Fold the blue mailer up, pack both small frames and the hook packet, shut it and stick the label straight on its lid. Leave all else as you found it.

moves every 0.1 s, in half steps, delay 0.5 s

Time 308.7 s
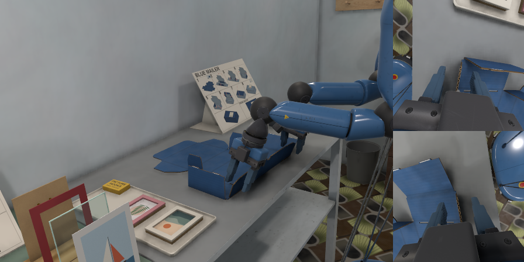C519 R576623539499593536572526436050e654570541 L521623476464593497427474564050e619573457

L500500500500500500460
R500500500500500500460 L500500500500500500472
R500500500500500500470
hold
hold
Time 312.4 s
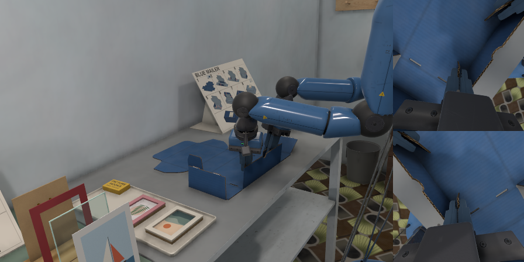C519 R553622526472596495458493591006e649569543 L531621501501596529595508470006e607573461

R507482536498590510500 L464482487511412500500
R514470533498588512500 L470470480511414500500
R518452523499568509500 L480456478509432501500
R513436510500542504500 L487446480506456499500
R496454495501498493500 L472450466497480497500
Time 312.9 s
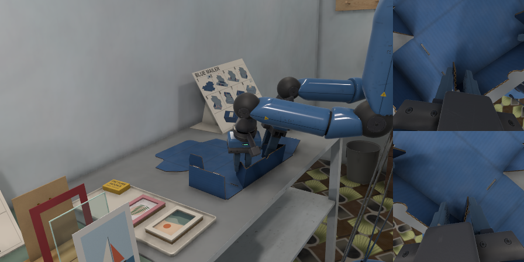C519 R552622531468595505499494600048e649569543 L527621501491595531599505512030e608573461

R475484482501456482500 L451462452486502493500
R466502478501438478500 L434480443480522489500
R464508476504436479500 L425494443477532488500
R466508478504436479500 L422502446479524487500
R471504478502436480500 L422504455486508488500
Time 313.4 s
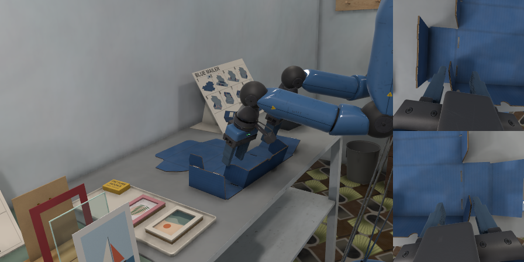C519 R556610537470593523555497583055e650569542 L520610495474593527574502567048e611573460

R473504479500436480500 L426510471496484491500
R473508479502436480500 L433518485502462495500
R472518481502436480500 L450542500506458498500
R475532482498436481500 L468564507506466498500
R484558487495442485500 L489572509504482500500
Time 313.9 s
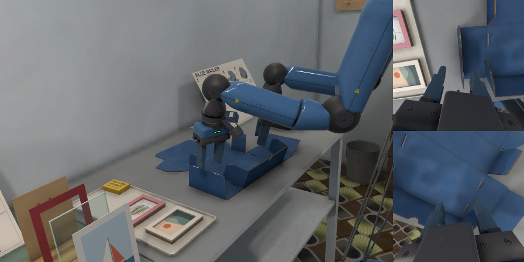C519 R546610531481598511499489599055e637565540 L500607481487598513585504552048e588569463

R492578491495450489500 L502568510501494502500
R498576494496468495500 L508560509
R500562500497486499500 L508546508
R501536502 L506526504
hold
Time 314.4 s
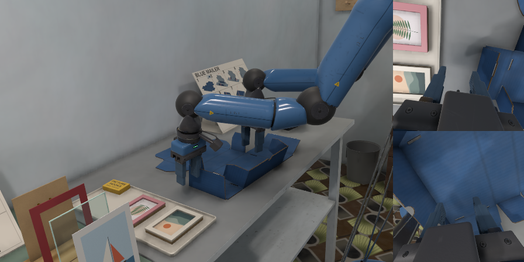C519 R539617526496600503440495580055e622555538 L486618479489599512567498574048e572563463

hold
hold
R500510500 L505504511500502500500
R500514500 L511506521503504501500
R500520500 L511504519503502503500
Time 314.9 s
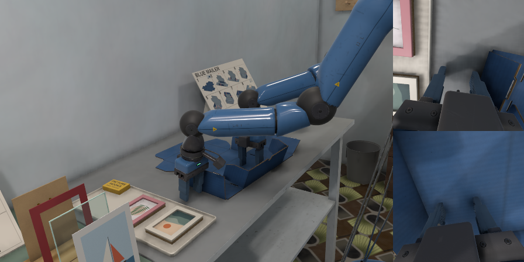C519 R538632525500600500425500566055e614549538 L487630481488599512566499575048e573563464

R502524499 L506502513505500502500
L505498511515500495500
R502524499 L507492510528500488500
L510486513541498480500
L515484520548496475500
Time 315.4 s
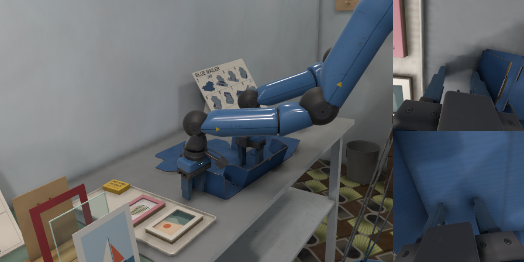C519 R538632525500600500425500566055e613548538 L489631483488598514568498574048e574564464

L520480526549496477500
L526478530546494480500
L523474529536492489500
L524474531530492494500
L523480529524492496500
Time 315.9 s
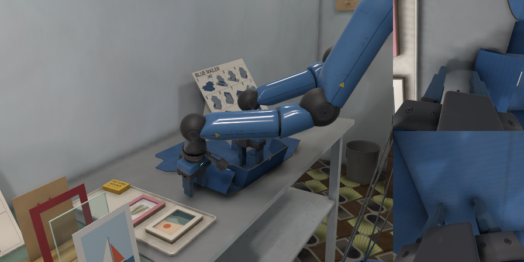C519 R538632525500600500425500566055e612547538 L491627485495593536565476572047e573563461

L520486526518494497500
L513494520511498495500
L506500515507500495500
L501504508
hold
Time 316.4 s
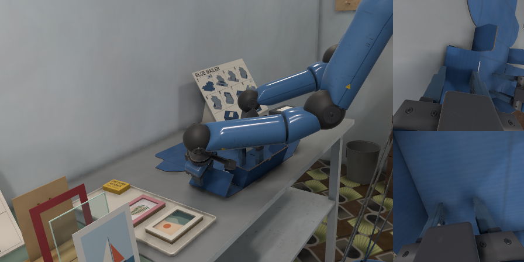C519 R538632525500600500425500566055e612547538 L499620493502575566556444561048e575564457

hold
hold
hold
L494504501
L491506499
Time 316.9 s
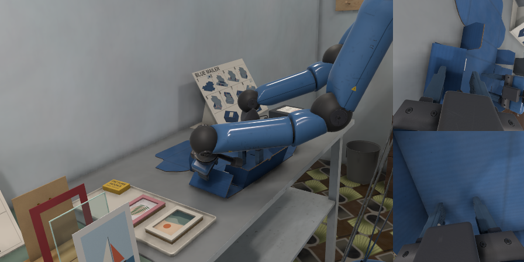C519 R538632525500600500425500566055e612547538 L502618497502570572554439558048e579566458

hold
L494504501
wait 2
L492504497482500508500
L489506490462502518500
L489506485452504525500
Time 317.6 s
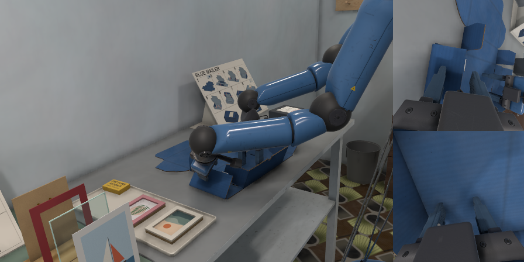C519 R538632525500600500425500566055e612547538 L502619497503570572554438558048e578566458

L486504482446504527500
L486502482446504526500
L484500483449504524500
L485500485457504521500
L488500488466502517500
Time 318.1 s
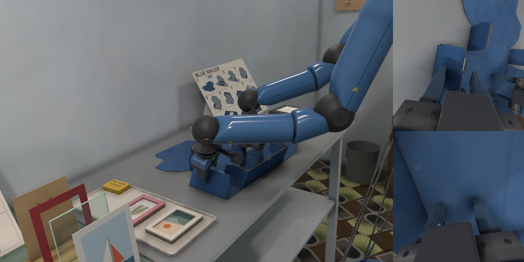C519 R538632525500600500425500566055e612547538 L501619495496582558560456567048e581567459

L492502492480502509500
hold
hold
L496504500500500500500
hold
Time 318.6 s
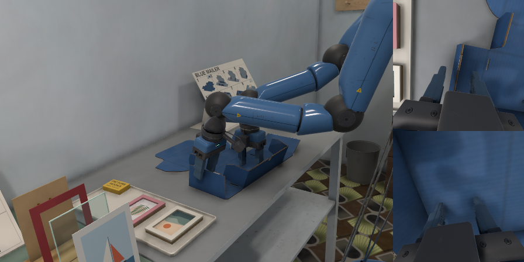C519 R538632525500600500425500566055e612547538 L498618491475596517567504574048e589569464

L496504502500500500460
L494512501501500497460
L493518499503500497460
L493514499
L496508500502500499460
L496504502500500500472
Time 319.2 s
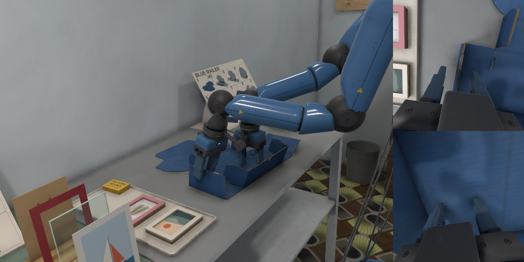C519 R538632525500600500425500566055e612547538 L498618490473596511567511573048e590570465

L496502500
L496494502
L496486502
L499478503501500497500
L501472506503500497500
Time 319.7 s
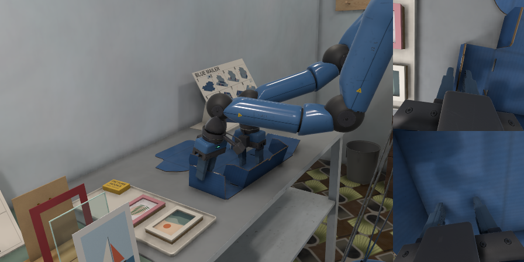C519 R538632525500600500425500566055e612547538 L497620490474596513568509573013e590570464

L505466511503500497500
L509462516
L513462520501500497500
L517466525503500497500
L521474528505500496500
